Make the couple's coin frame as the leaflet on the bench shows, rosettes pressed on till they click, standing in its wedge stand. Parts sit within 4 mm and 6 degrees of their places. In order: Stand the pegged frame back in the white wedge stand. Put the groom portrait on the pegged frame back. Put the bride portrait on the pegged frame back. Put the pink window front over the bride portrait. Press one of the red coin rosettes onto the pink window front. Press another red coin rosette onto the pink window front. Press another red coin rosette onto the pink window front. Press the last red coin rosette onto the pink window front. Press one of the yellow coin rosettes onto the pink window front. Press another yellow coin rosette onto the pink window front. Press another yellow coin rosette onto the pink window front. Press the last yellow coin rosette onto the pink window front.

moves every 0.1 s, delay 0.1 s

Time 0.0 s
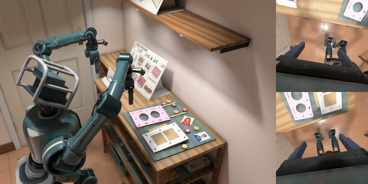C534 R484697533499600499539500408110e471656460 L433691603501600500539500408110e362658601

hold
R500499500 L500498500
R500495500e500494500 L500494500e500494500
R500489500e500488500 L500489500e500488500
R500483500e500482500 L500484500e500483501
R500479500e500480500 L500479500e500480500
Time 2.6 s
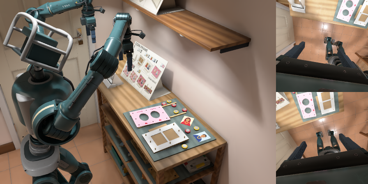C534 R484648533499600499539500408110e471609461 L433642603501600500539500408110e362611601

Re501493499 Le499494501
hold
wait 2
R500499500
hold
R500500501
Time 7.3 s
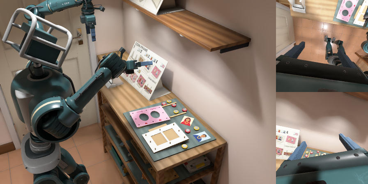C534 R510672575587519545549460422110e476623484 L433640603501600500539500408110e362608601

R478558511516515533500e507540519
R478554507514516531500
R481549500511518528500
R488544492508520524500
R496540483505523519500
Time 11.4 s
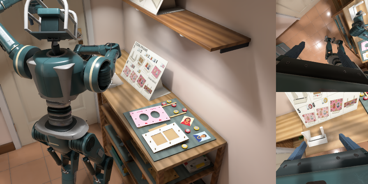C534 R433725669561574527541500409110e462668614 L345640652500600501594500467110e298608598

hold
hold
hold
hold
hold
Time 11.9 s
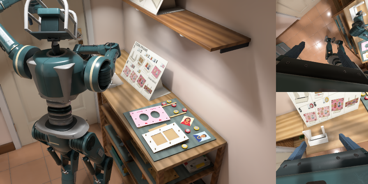C534 R433725669561574528541500409110e461668615 L345640652500600501594500467110e298608598

R507502493501502502492
R515505486502504504484
R527509476503507506500e538494493
R536512467503509509488e550492488
R542514462504511510500e556499482
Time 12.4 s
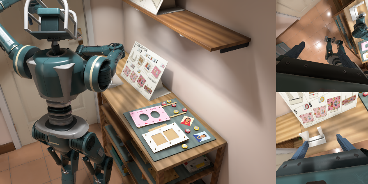C534 R439727664559576527536504407094e470668614 L345640652500600501594500467110e298608598

R543515461504512510492e557506476
R542514462503512510500e553507472
R542515462503512510492e553508466
R543514462503512510500e550508461
R544513462503513510491e547507456
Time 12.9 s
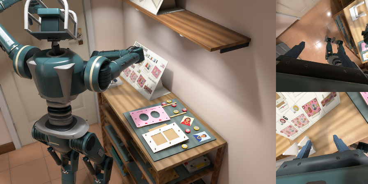C534 R461734644549585521515516402069e500670601 L345640652500600501594500467110e298608598

R542514462503513509500e544504452
R541513462503513509492
R540513460502513509500
R540512459502513509492
R540512458502513508500
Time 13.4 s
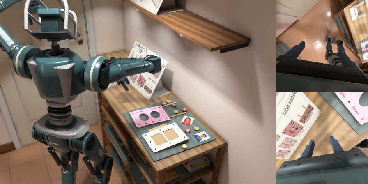C534 R483741624538591516489521403052e523672575 L345640652500600501594500467110e298608598

R539511457502513508491e519496433
R538510456502514508500e513493431
R536510455502514508492e506491432
R534510453501514507500
R533508452501514507500
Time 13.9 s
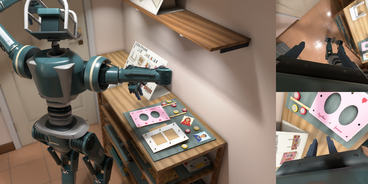C534 R503746602527596512462522410028e532670539 L345640652500600501594500467110e298608598

R530507450500514507500
R529506448501514506500
R526504447501514506500
R524503447500514505497e474489445
R521503446500514505497e470489450
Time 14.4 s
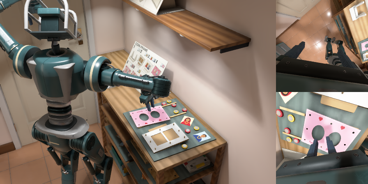C534 R519750576517598508438517423028e525664505 L345640652500600501594500467110e298608598

R519502444500515505500
R516500443500514504500
R514499443500514504500
R512499442500514504500e464486469
R510498441499513503500e463488472
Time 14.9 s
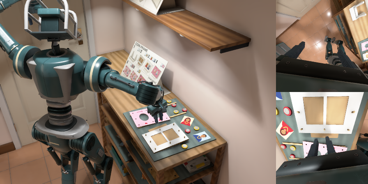C534 R529750547511599505420512442025e508656482 L345640652500600501594500467110e298608598

R507497442500512502500e462488475
R505497444500512502500e466488481
R503497457500510502500e474490487
R501498471499506502500e484494493
R501499486499503501500
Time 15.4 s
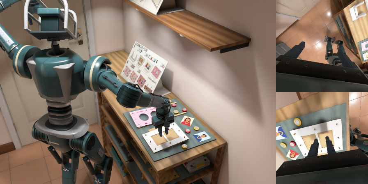C534 R533749519507600503408508461025e490650470 L344640652500600501594500467110e298608598

R500499495
hold
R500500500
hold
B508502504
B521505511
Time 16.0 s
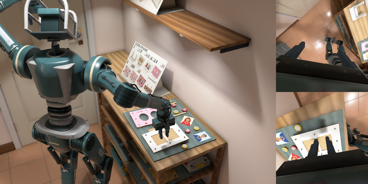C534 R533748515506600502407507463025e488650470 L345640652500600501594500467110e298608598

B529507515
B524506512
hold
hold
hold
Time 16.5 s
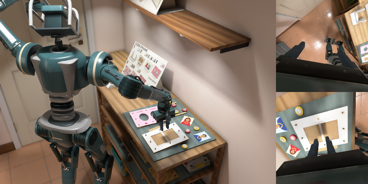C534 R535748532506600502409506460025e492650483 L342641661500600500596500471110e297608605

hold
hold
hold
hold
hold
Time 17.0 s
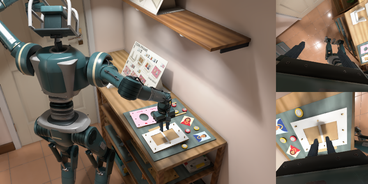C534 R535748530506600502409507460025e492650483 L342640660500600501595500470110e297608604

hold
R500505502
R501509503
R502512504
R502511503
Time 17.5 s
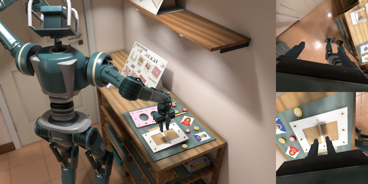C534 R535750531506600502409507460025e493650483 L342640660500600501595500470110e297608604

R501507502
hold
hold
R500504499
R500508499501499500500
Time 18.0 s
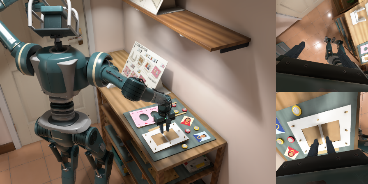C534 R536753531506600502409507460025e495652484 L342640660500600501595500470110e297608604

R501514499
R502518499501499500500
R501518499
R501514500
R500510500e503507501
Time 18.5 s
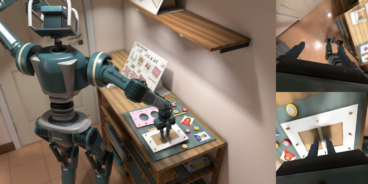C534 R536761531506600504409507459025e498655486 L342640660500600501595500470110e297608604

R501506500
R500503500
hold
hold
R500501500500500500475
hold
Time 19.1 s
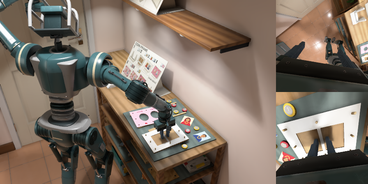C534 R536763531506600504409507459025e499657486 L342640660500600501595500470110e297608604

hold
hold
hold
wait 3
R500495501
R500489503
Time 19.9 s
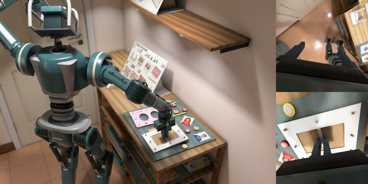C534 R536763531506600503409507459009e499657486 L342640660500600501595500470110e297608604

R501482513500498499500
R501479526500495499500
R501481541500493498500e513501508
R500484552500491498500e522506515
R498486557500490497500e527508520
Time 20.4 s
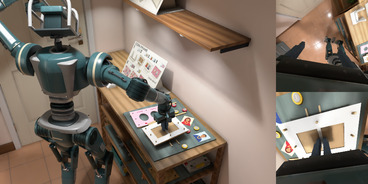C534 R536755541508600504412509453009e501655488 L342640660500600501595500470110e297608604

R495487556500489497500e527508522
R492486557501489496500e527509525
R490486556501489496500e527512529
R487485555501488495500
R485485554500487495500
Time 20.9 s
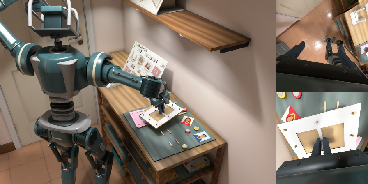C534 R533748570513599506423514437009e515660500 L342640660500600501595500470110e297608604

R481486554500487494500
R479487552500488493500
R476486551500487492500
R473486550500486492500
R469486549500486491500
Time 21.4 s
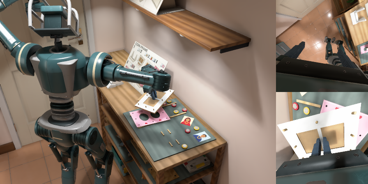C534 R523740598522597510442522421009e528665523 L342640660500600501595500470110e297608604

R467487546499486490500
R465487545499486489500
R463488543499486489500e499504572
R462489541499487489500
R460489539499487487500
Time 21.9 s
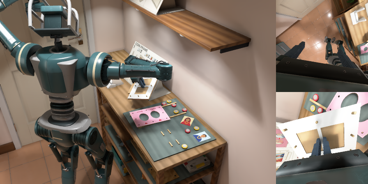C534 R505734621536592516468529409009e533669557 L342640660500600501596500470110e297608604

R457490538499486486500
R456491536498486486500e469502571
R457491534498487486500e463498566
R457492533498488485500
R458493532497488484500
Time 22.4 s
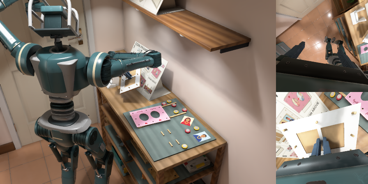C534 R483729641553581525499530405009e519670594 L342640660500600501595500470110e297608604

R459495530497489484500
R460496529497489484500e447490543
R462497529497490484500e442477539
R465497530497490483500e438479533
R467498530497491482500e440490525
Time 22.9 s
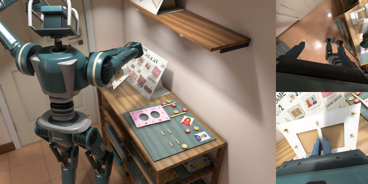C534 R462726656569564533525521406009e492666618 L342640660500600501595500470110e297608604

R472500529497492482500
R476502529497493483500
R481504531496493482500
R485505532497494483500
R491505526498496487500
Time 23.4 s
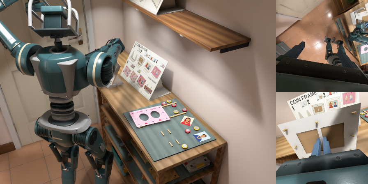C534 R447727672582541540542504409009e463667627 L342640660500600501595500470110e297608604

R496504518498497491500
R500503509499498495500
hold
hold
hold
